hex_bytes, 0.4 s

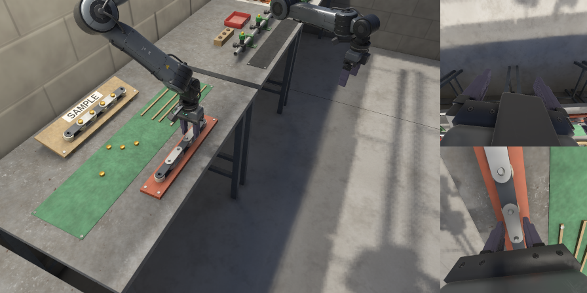R -98 821 893, 0 100 0, -90 0 43, 40. L 522 685 1080, 0 100 0, -65 0 -76, 94. Base. Camera 1726, 1 71 71, 100 -2 0

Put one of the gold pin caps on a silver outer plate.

8B49316F9800800800B25800800800800800800000800800800
